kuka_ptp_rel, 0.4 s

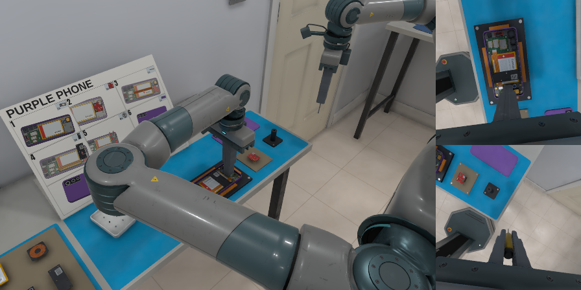R joints 122 57 -102 124 -67 93 -136, 462 -288 999, 0 0 -100, 37 -93 0, 14. L joints 95 24 -90 111 -85 91 -4, 527 51 877, 0 0 -100, 100 -2 0, 0. Torso joints 581. Base. Camera 83 537 1545, 53 -53 -66, -70 -71 0

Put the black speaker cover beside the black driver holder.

R: PTP_REL {A1 -0.01, A2 0.05, A3 0.00, A4 -0.01, A5 -0.01, A6 0.00, A7 -0.05}
R: GRIP(0.1)
L: PTP_REL {A1 -0.06, A2 1.91, A3 0.08, A4 0.93, A5 -0.03, A6 0.17, A7 -0.98}
